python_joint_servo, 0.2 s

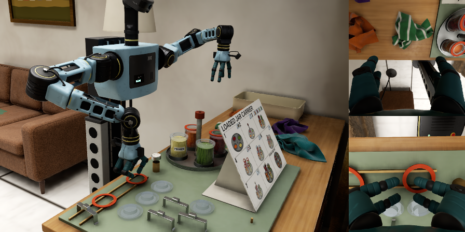R joints 82 92 -109 128 74 -69 -51, 325 -353 45, 0 1 -100, 0 100 1, 23, tips 19 -20 109, 19 20 109, -19 20 109, -19 -20 109. L joints 164 75 -143 121 113 -99 130, 363 324 310, 0 0 -100, 0 -100 0, 112, tips 19 66 131, 19 -66 131, -19 -66 131, -19 66 131. Torso joints 705. Base. Camera 973 -1160 611, -48 82 -31, 86 52 3
right.servo_j([1.435, 1.598, -1.898, 2.227, 1.284, -1.203, -0.886])
right.gripper.move(0.023)
right.move_thumb(0.019, -0.020, 0.109)
right.move_index(0.019, 0.020, 0.109)
right.move_middle(-0.019, 0.020, 0.109)
right.move_ring(-0.019, -0.020, 0.109)
left.servo_j([2.867, 1.304, -2.503, 2.115, 1.979, -1.727, 2.268])
left.gripper.move(0.112)
left.move_thumb(0.019, 0.066, 0.131)
left.move_index(0.019, -0.066, 0.131)
left.move_middle(-0.019, -0.066, 0.131)
left.move_ring(-0.019, 0.066, 0.131)
torso.move(0.705)
base.move(0.000, 0.000, 0.000)

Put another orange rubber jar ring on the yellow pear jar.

right.servo_j([1.431, 1.591, -1.901, 2.222, 1.280, -1.196, -0.882])
right.move_middle(-0.019, 0.019, 0.109)
right.move_ring(-0.019, -0.019, 0.109)
